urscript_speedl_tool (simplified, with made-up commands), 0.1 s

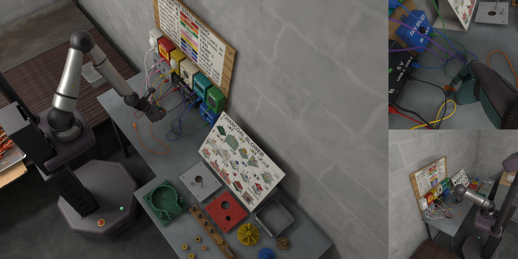R -150 1552 1004, 30 75 58, 60 32 -73, 1, tips 18 35 125, 16 56 125, 7 45 62, -10 43 56, -22 42 51. Base. Camera 1634, 1 87 50, 100 -1 0

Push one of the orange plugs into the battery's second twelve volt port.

speedl(in_tool([0.089, -0.030, 0.109, 0.06, -0.07, 0.04]), a=5)
rq_move(255)
set_thumb([0.000, 0.000, 0.000])
set_index([0.000, 0.000, 0.000])
set_middle([0.000, 0.000, 0.000])
set_ring([0.000, 0.000, 0.000])
set_little([0.000, 0.000, 0.000])
set_base([0.000, 0.000, 0.00])
